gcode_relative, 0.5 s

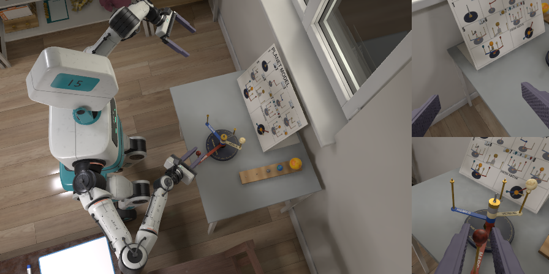R 458 -106 175, 60 60 -53, 69 -72 -3, 33. L 482 401 266, 69 -27 -68, -33 -94 4, 128. Base. Camera 387 -583 1646, 7 35 -93, 99 -14 3

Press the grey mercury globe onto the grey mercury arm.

T1 G91 G1 X1.4 Y0.4 Z26.7 A0.5 B-0.2 C0.0 S35.8
